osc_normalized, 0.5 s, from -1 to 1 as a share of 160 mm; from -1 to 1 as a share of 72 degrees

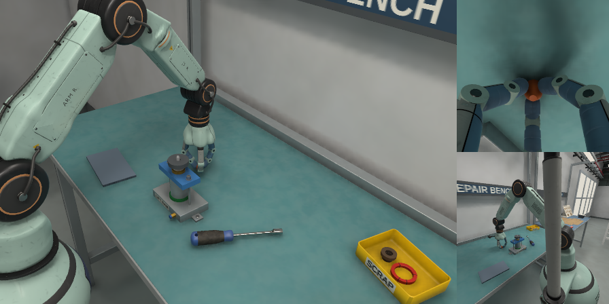R 495 81 877, 0 0 -100, 46 -89 0, 14, tips 0 -14 145, 13 8 145, -13 7 145. Base. Camera -123 -710 1591, 57 61 -55, 74 -67 3

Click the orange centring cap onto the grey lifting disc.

[-0.011, -0.005, 0.190, 0.000, 0.000, 0.000, 0.82, 0.000, 0.002, 0.004, 0.000, 0.000, 0.000, 0.000, 0.000, 0.000, 0.000, 0.000, 0.000]
